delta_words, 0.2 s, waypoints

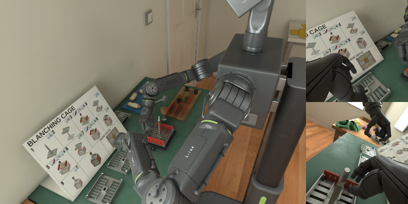R -51 779 828, 21 95 -23, -55 -8 -83, 14, tips 12 26 105, 21 53 105, 6 53 105, -8 34 52, -18 34 47. L -144 725 688, 9 93 35, 80 14 -58, 18, tips 14 -18 91, 14 -61 92, 5 -36 62, -8 -34 55, -18 -33 50. Base. Camera 855, -3 59 81, 100 5 0

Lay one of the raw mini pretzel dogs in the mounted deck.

R left 9 up 5 away 73 tipnear 1 cw 19 tipleft 1 open 1t500500500i499501500m500500500r500500502l500500500 L right 0 tipaway 0 open 1t500500500i500500500m500500499r500500499l500500500 B500500500
